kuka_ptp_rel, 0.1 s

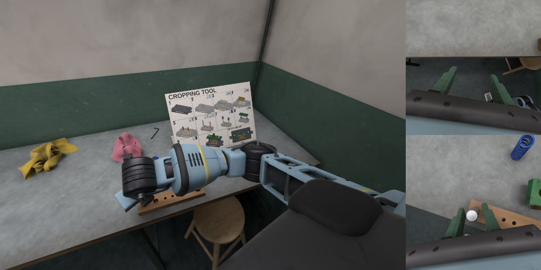R joints 86 19 -74 106 -138 90 62, 508 -12 72, 41 12 -91, 28 -96 0, 35. L joints 60 74 -35 127 -109 73 20, 461 330 146, 42 -20 -89, -44 -90 0, 68. Torso joints 426. Base. Head -32 39. Camera 176 -45 546, 66 -41 -63, -53 -85 0

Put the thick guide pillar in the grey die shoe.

R: GRIP(0.3)
